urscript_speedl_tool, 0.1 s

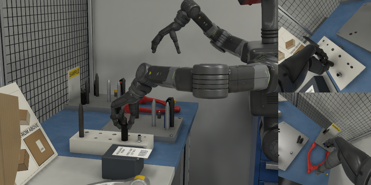R 127 247 1892, 0 100 0, -97 0 23, 96, tips 15 -12 123, 21 106 124, 4 106 125, -13 107 122, -28 104 102. L -51 452 1403, 0 100 0, 88 0 -47, 17, tips 15 -30 124, 24 -61 125, 6 -62 126, -10 -41 63, -21 -39 56. Base. Camera 562, 0 23 97, 100 0 0

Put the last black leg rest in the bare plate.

speedl(in_tool([0.004, -0.001, -0.001, 0.00, 0.00, 0.00]), a=5) # right
rq_move(0) # right
set_thumb([0.000, 0.000, 0.000]) # right
set_index([0.000, 0.000, 0.000]) # right
set_middle([0.000, 0.000, 0.000]) # right
set_ring([0.000, 0.000, 0.000]) # right
set_little([0.000, 0.000, 0.000]) # right
speedl(in_tool([0.049, -0.034, -0.116, -0.05, -0.01, 0.09]), a=5) # left
rq_move(249) # left
set_thumb([0.000, 0.000, 0.000]) # left
set_index([0.000, 0.000, 0.000]) # left
set_middle([0.000, 0.000, 0.000]) # left
set_ring([0.000, 0.000, 0.000]) # left
set_little([-0.006, 0.010, -0.007]) # left
set_base([0.000, 0.000, 0.00])
